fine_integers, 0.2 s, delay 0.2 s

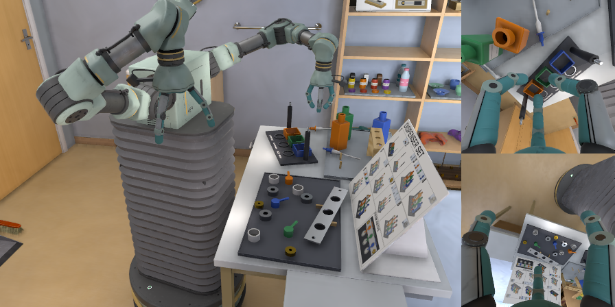R 278 -418 1175, 0 0 -100, 0 100 0, 142, tips 0 -82 147, 71 41 147, -71 41 147. L 500 292 992, -1 0 -100, 17 -99 0, 40, tips 0 28 146, 24 -14 146, -24 -14 147. Base. Camera 726 -1138 1537, -35 81 -47, 92 38 -2
27813,-41796,117536,-5,-31389,2,14210,0,-8186,14667,7070,4081,14674,-7072,4081,14673,50030,29222,99221,31296,2686,-150,3987,0,2821,14623,2402,-1397,14636,-2408,-1390,14674,0,0,0

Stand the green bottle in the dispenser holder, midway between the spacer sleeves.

27821,-41828,117521,-7,-31385,-5,14210,0,-8180,14669,7068,4079,14675,-7068,4079,14675,56413,38413,99019,31320,2695,44,4034,0,2837,14620,2439,-1403,14632,-2469,-1393,14668,8,11,3
